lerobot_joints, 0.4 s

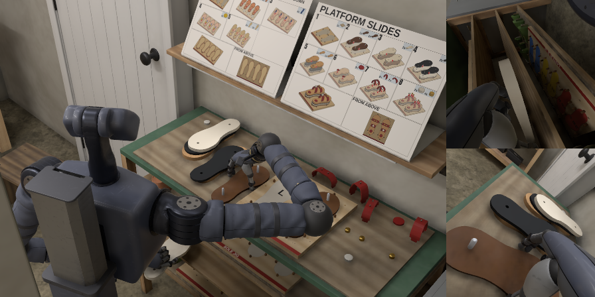R joints 80 66 -77 113 100 -60 -20, 483 -213 824, 0 0 -100, 46 89 0, 87, tips 15 -4 124, 24 97 126, 6 99 126, -10 41 66, -21 39 60. L joints -13 30 -48 103 -142 3 79, 343 22 503, 87 -19 -46, 21 98 0, 47, tips 15 -4 125, 16 -86 126, 7 -45 62, -10 -43 56, -22 -42 51. Torso joints 511. Base. Camera -837 -717 1991, 74 32 -59, 39 -92 -1
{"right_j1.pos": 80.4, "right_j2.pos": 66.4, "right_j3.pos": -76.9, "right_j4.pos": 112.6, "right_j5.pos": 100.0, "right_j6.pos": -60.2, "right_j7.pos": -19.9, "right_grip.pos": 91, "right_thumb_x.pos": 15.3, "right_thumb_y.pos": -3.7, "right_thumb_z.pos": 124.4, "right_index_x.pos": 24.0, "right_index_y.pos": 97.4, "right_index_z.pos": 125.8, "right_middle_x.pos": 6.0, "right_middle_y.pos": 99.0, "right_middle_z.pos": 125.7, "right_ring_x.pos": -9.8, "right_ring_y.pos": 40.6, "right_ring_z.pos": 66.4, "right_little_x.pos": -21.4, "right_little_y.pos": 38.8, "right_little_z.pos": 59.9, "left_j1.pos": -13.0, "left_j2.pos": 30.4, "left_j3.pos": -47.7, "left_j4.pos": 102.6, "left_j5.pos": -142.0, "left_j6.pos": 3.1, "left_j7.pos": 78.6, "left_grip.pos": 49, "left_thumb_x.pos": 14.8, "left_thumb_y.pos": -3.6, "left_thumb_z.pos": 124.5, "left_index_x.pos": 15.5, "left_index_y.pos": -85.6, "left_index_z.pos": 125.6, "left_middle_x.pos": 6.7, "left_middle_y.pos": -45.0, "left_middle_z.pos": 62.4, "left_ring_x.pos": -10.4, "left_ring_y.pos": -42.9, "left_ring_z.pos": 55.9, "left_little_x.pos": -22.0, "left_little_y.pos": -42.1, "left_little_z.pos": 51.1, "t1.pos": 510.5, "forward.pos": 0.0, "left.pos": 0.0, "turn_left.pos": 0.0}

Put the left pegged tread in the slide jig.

{"right_j1.pos": 79.9, "right_j2.pos": 66.4, "right_j3.pos": -77.0, "right_j4.pos": 112.5, "right_j5.pos": 99.7, "right_j6.pos": -59.7, "right_j7.pos": -20.1, "right_grip.pos": 64, "right_thumb_x.pos": 16.0, "right_thumb_y.pos": 19.8, "right_thumb_z.pos": 124.6, "right_index_x.pos": 23.2, "right_index_y.pos": 86.6, "right_index_z.pos": 126.7, "right_middle_x.pos": 6.0, "right_middle_y.pos": 87.0, "right_middle_z.pos": 125.4, "right_ring_x.pos": -9.8, "right_ring_y.pos": 40.6, "right_ring_z.pos": 63.9, "right_little_x.pos": -20.9, "right_little_y.pos": 38.8, "right_little_z.pos": 57.9, "left_j1.pos": -13.0, "left_j2.pos": 30.3, "left_j3.pos": -47.7, "left_j4.pos": 102.6, "left_j5.pos": -142.0, "left_j6.pos": 3.1, "left_j7.pos": 78.6, "left_grip.pos": 34, "left_thumb_x.pos": 16.1, "left_thumb_y.pos": -14.4, "left_thumb_z.pos": 124.9, "left_index_x.pos": 16.0, "left_index_y.pos": -75.1, "left_index_z.pos": 125.5, "left_middle_x.pos": 6.7, "left_middle_y.pos": -45.0, "left_middle_z.pos": 62.4, "left_ring_x.pos": -10.2, "left_ring_y.pos": -42.4, "left_ring_z.pos": 55.9, "left_little_x.pos": -21.5, "left_little_y.pos": -41.7, "left_little_z.pos": 51.1, "t1.pos": 510.5, "forward.pos": 0.1, "left.pos": 0.0, "turn_left.pos": 0.0}
